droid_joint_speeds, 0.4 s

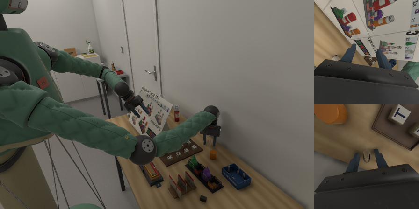R joints 54 8 -56 54 -135 88 160, 949 -25 16, 0 0 -100, -83 56 0, 44. L joints 47 54 -73 137 -150 83 143, 581 169 181, 50 -7 -86, 77 -41 48, 60. Torso joints 809. Base. Camera 500 -892 756, 15 89 -44, 98 -20 -7

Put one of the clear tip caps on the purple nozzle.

[0.00, 0.00, 0.00, 0.00, 0.01, 0.00, -0.02, 0.85, 0.00, 0.00, 0.00, 0.00, 0.00, 0.00, 0.00, 0.46, 0.000, 0.000, 0.000, 0.000]
